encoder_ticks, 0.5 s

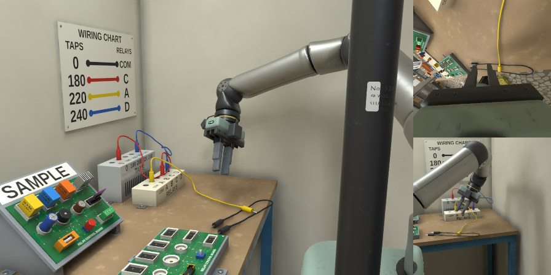R joints -16 58 56 78 -17 82 6, 345 441 100, -54 -3 -84, 75 -48 -46, 22. Torso joints 455. Base. Camera -525 201 343, 94 30 -18, 30 -95 0
1870,2707,2689,2933,1849,2983,2119,22,455,0,0,2048

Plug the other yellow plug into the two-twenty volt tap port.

1696,2720,2546,2916,1681,3173,2189,22,456,0,0,2048
